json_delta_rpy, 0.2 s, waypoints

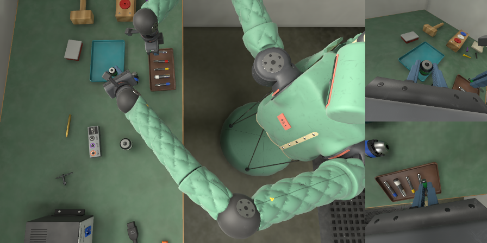R 365 -620 70, -5 6 -100, -56 -83 -2, 9. L 568 -624 134, -10 -86 -50, -99 9 3, 29. Camera 603 -139 1079, -13 -16 -98, -79 62 1

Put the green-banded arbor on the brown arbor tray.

{"right": {"position": {"x": -8.5, "y": -3.2, "z": -33.4}, "rotation": {"roll": 1.2, "pitch": 3.5, "yaw": -1.2}, "grip": 0.00}, "left": {"position": {"x": -8.2, "y": -18.6, "z": -2.6}, "rotation": {"roll": -0.4, "pitch": -1.6, "yaw": 0.5}, "grip": 0.00}}
